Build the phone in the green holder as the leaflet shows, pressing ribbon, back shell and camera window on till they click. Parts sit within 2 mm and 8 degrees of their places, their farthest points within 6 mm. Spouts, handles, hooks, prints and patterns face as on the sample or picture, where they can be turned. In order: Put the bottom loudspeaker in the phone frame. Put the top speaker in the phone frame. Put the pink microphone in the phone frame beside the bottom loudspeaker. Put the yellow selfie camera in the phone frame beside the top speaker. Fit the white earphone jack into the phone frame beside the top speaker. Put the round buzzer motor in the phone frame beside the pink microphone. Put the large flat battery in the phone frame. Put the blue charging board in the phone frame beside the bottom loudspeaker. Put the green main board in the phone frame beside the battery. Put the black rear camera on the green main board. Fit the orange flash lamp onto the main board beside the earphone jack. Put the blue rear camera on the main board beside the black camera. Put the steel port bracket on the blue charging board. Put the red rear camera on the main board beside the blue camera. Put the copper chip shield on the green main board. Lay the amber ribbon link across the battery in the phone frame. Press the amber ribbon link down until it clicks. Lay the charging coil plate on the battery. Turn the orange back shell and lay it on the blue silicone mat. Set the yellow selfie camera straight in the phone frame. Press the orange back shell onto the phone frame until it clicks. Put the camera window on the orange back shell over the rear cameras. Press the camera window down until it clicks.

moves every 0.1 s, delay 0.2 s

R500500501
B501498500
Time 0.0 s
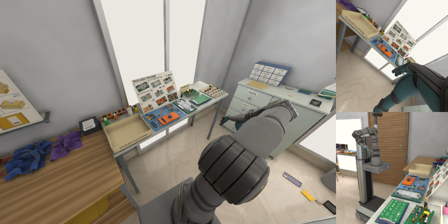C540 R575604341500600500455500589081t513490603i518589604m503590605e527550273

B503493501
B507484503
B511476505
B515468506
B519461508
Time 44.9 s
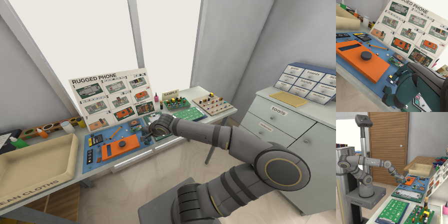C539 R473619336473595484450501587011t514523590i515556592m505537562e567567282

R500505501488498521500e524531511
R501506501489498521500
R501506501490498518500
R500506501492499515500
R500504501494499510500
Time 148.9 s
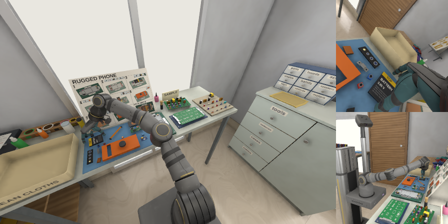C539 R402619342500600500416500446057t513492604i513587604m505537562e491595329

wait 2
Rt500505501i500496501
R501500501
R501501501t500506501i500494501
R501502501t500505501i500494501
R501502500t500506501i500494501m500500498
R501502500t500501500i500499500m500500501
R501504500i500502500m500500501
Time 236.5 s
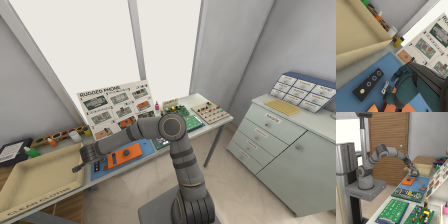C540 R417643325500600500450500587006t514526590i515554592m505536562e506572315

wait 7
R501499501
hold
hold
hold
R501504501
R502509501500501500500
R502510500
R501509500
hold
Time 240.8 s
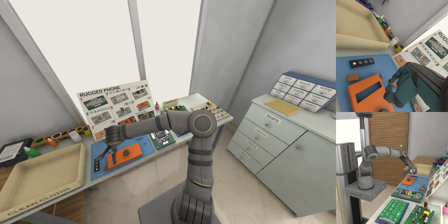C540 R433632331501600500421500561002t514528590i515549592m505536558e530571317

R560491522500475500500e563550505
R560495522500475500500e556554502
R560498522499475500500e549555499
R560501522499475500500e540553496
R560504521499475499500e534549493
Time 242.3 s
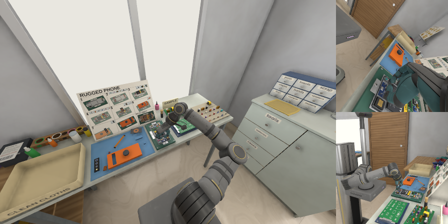C540 R495640354499600500407500464002t514528590i515549592m505536558e573618316

R500502500
R500501500500499500500
hold
hold
hold
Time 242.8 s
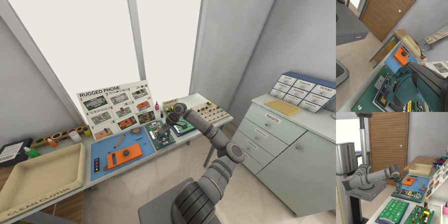C540 R495641354500600500409500459002t514528590i515549592m505536558e572619316

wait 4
R499500500
hold
hold
R499500500500502500500
R499501500500503500500
R500503500
R500505500
R500505500
R500505500
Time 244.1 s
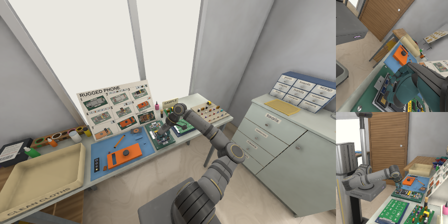C540 R495642354500600500408500461002t514528590i515549592m505536558e572619316

hold
hold
hold
Rt500501500i500499500
Rt500501500i500500501
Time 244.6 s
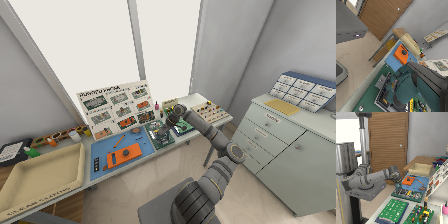C540 R495643354500600500408500461002t514528590i515548591m505536558e572620316

Rt500499500i500501500
Rt500498500i500502500
hold
Rt500498500
Ri499502501
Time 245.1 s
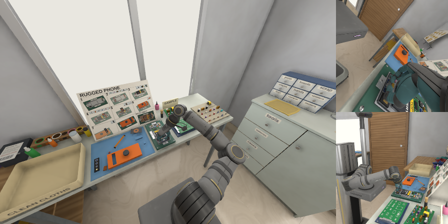C540 R495643354500600500408500461003t514527590i515549591m505536558e572620316

Rt500498501i499502501
Rt500498501i499503501
Rt500498501
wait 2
R499497501
R498494500
R493492499
R485492496500501500500t500501500m500500502
R470494493t500502500m500500503e488496513
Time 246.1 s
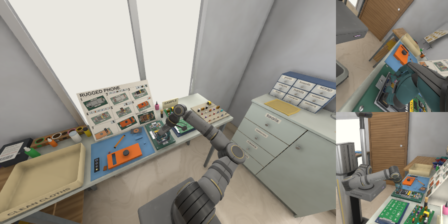C540 R495642354500600500408500461007t514525591i515552592m505536558e572619316

R456496490500502500500m500500504e483494517
R443497487500502500500m500500502e473491524
R435498485500503500500m500500502e468488526
R431499483500503500500e463487527
R429499483500503500500e458487527
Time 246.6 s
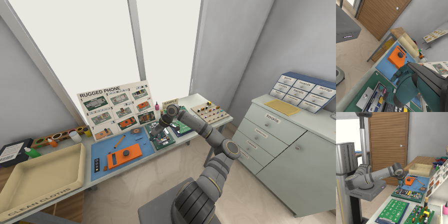C540 R481641350500600500407500463005t514526591i515552592m505536561e565616323

R428500483
R428501483501503501500
R428502483501503501500
R428502483501503501500e445488517
R428504482500503501500e441491514
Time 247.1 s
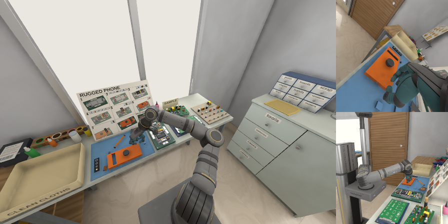C540 R456640344501600500406501465005t514526591i515552592m505536562e551611331

R429505483500503501500e440493510
R437507485500503501500e444495506
R447507488500503501500e455495502
R463507492e469497500
R477507495501502500500e479501500
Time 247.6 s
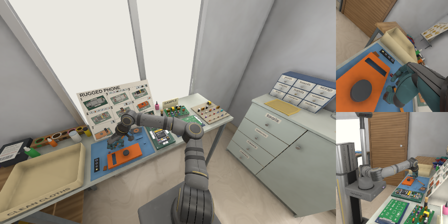C540 R429642337501600500405501469005t514526591i515552592m505536562e529607336

R489505497e490502500
Re496502500
R499501500
hold
hold
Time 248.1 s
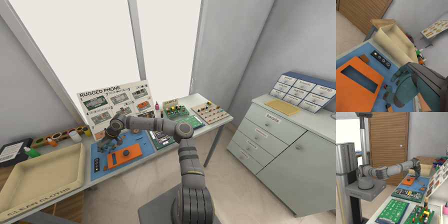C539 R416642337501600501404501472005t514526591i515552592m505536562e518604338

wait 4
R501504500499501501500
R501508500499502501500
R502510500
R501508501
R501504500500501500500
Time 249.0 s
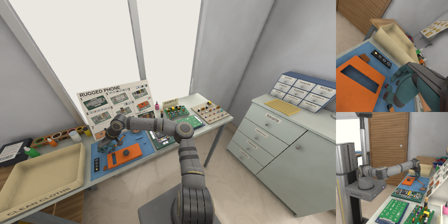C540 R419646335500600500404500473005t514526591i515552592m505536562e520607336

R500502500
hold
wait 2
Rt500502500i500497500
Rt500504500i501495500
Ri501495500
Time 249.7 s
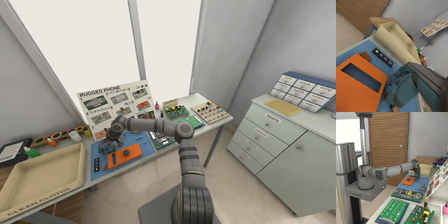C540 R419647335500600500404500474005t514527591i515552592m505536562e521607337

Rt500504500i501495500
Rt500503500i500495500
Rt500500499i500498499
Rt500501498i500498498m500501498
Rt501501498m500500498
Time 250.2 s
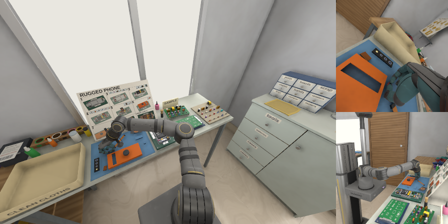C540 R419647335500600500404500474000t514530592i515547593m505536562e521607337

Rt501503499i501497499m500500497
Rm500500497
hold
hold
R501498501500503500500
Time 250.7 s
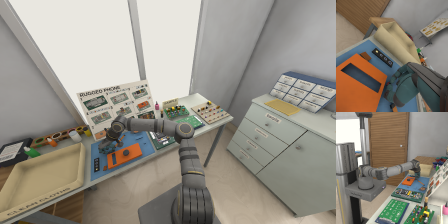C540 R419647335500600500404500474000t515529591i516547592m505536559e521607337

R503494502500506500500
R511488508500513500500
R520482515500519500500
R532480524500523500500e536481494
R541482530500525500500
R547485534500525500500
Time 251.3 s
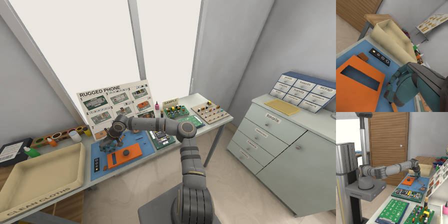C539 R420641340500600500401500488000t515529591i516547592m505537558e525600337

R549488536500525500500
R550492537500525500500e543489485
R550494537500525500500
R550495537500525500500
R550496537500525500500
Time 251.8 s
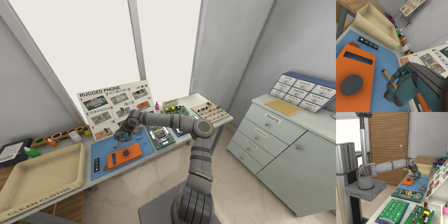C540 R440639351500600500402500521000t515529591i516547592m505537558e544597330

R550498537500525500500e531491480
R550499537500526500500e528492480
R551501537500526499500e525493481
R550501537500526499500e521492482
R550503537500525499500e518492483
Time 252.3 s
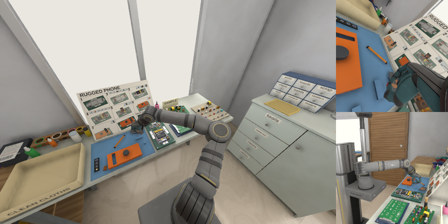C540 R459638365499600500415499553000t515529591i516547592m505537558e557593323

R549505536500525500500e515493484
R545508534500525500500e511493487
R539509529500525500500e507492489
R528509521500522500500e502491493
R517509513500519499500e498491496
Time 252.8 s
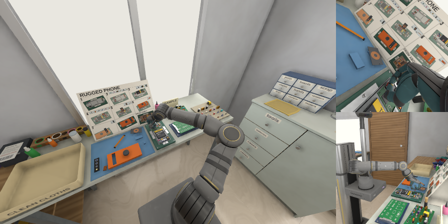C540 R477639378499600500435500576000t515529591i516547592m505537558e562591318

hold
hold
R501501501501502500500
hold
R500500500
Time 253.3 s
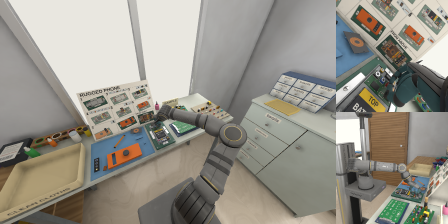C540 R484642384500600500454500589000t515529591i516547592m505537558e562588316

hold
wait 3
R500501500
R499503501499499500500
R499504501
R499504501
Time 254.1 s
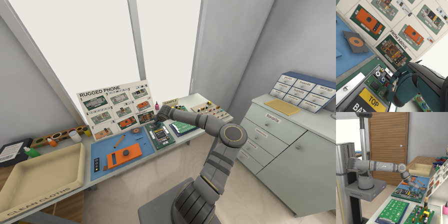C540 R484642384500600500455499589000t515529591i516547592m505537558e562588316

hold
R500501500
hold
hold
hold
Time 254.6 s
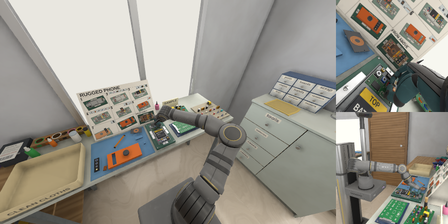C540 R484643384500600500454500589000t515529591i516547592m505537558e562589316

Rt500502499i500498499
Rt500501500i500499500
Rt500499500i500501500
Rt500498500i500502500
Rt500497500i500503500
Rt500496500i499505500m500500501
Rt500499500m500500503
hold
Rm500500503
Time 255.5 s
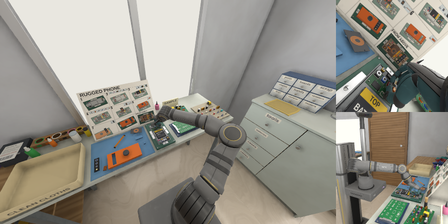C540 R484643384500600500454500589005t515526591i516550592m505537558e562589316

Ri500501500
hold
hold
Ri499501500
Rt500498500i499503500
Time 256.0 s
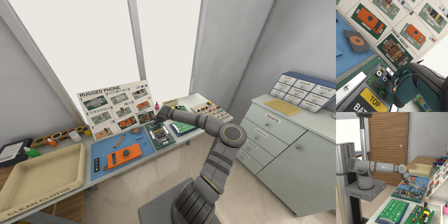C540 R484643384500600500454500589005t515527591i515552592m505536562e562589316

R500497500t499493500i498509500
R499493500i498510500
R496491496i498510500m500500501
R491492490500501499500i499508500
R481493479500502499500i500501500
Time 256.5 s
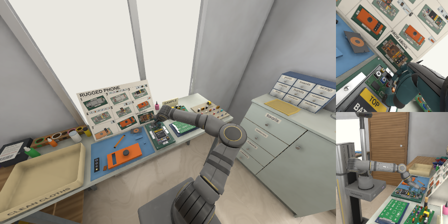C540 R484642384500600500454500589014t514521591i514559591m505536562e562589316

R472493468500504500500i500497500e488483498
R462494457500505500500e482480499
R456496449500506500500i500497500e476478500
R452497444500506500500e470477502
R450498442500506500500e464477503
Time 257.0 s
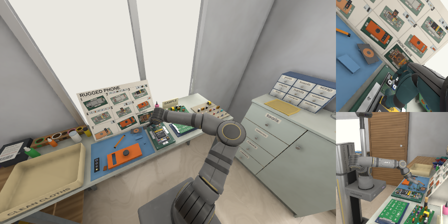C540 R473640371500600500458500591016t514520591i514560591m505536562e557582315

R450499442500506500500e459479504
R450500442500506500500e454480504
R450501442500506500500e450482503
R450501442500506500500e446484501
R450502442500506500500e443487499
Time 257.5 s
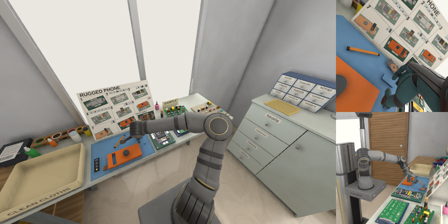C540 R455639351501600500465500594015t514520591i514559591m505536562e545575316

R450503442500506501500e440491497
R450504443500505501500e438495495
R451505443500505501500e436500493
R456507449499505500500e441504493
R464508456499506500500e448507493
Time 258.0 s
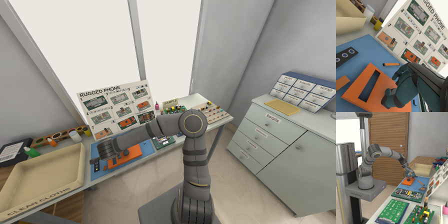C540 R436640328500600500473500596015t514520591i514559591m505536562e522570316

R475509469500505500500
R484508481500504500500
R492506491
hold
hold
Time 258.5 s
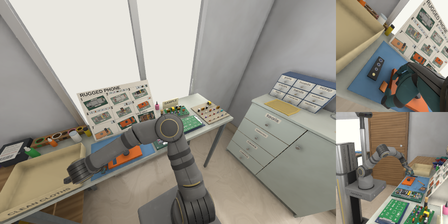C540 R424644314501600500480500598015t514520591i514559591m505536562e503572314

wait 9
R501499501
hold
hold
hold
R501504501500501501500
R501509501
R501511501
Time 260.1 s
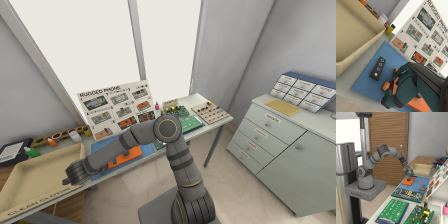C540 R424644314501600500480500598015t514520591i514559591m505536562e502572313

R501509500
hold
hold
hold
hold
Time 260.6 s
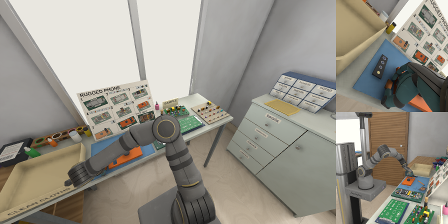C540 R424648314500600500481500598015t514520591i514559591m505536562e501573314

Rt500502499i500498500
Rt501504499i501495500
hold
Rt501503500i501495500
Rt500502500i500495500
Rt500498500i500499500
R500500501t500500499i500499499m500500498
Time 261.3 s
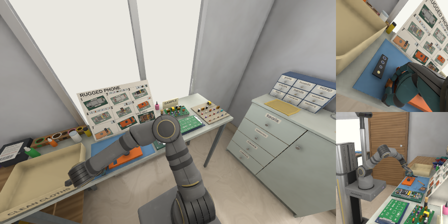C540 R424648314500600500481500598010t515523591i515554592m505536562e501573314

Rm500500497
Rt500503499i500497499
Rm500500497
hold
Rm500500498
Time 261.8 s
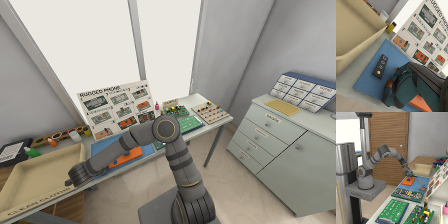C540 R424648314500600500481500598010t514523590i515554592m505537559e501573314

hold
R501498501500499500500
R501496501500496500500
R503487503500491500500
R505476505500484500500e527491502
R511467512500479500500e541489503
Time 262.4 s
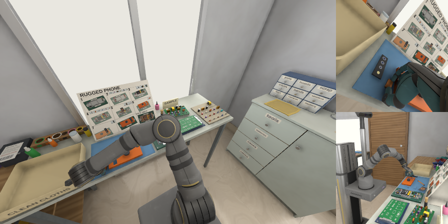C540 R424647314500600500478500597010t514523591i515554592m505537558e502573314

R517462519500476500500e552491506
R524464526500474500500e560497509
R528468531500474500500e563506513
R532473534500474500500
R534478537500474500500
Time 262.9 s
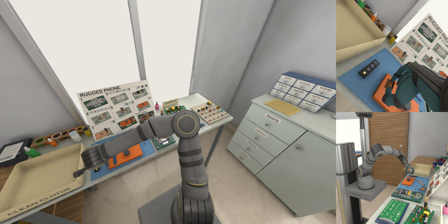C540 R429635319500600500452500588010t514523591i515554592m505537557e516570315

R535482539500474500500
R536485540500474500500
R536489541500474500500e551540512
R537492541501474500500e545543511
R537495540500474500500e539545509
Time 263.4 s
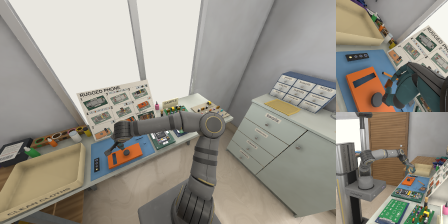C540 R443626335500600500422500563010t514523591i515554592m505537557e544581322

R537497540500474500500e532544507
R537499540500474500500e525543506
R537502540500474500500e518541506
R536505540501473500500e512537506
R536507540501473500500e506535507
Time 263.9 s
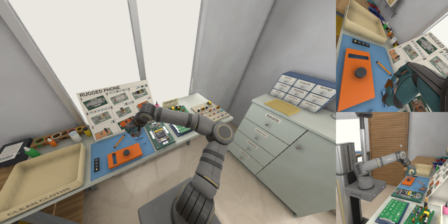C540 R456625349499600499407500536010t514523591i515554592m505537557e555595324

R535510540501473499500
R535513539500474499500
R534518538500474499500
R533523536500474500500
R529528531501474500500
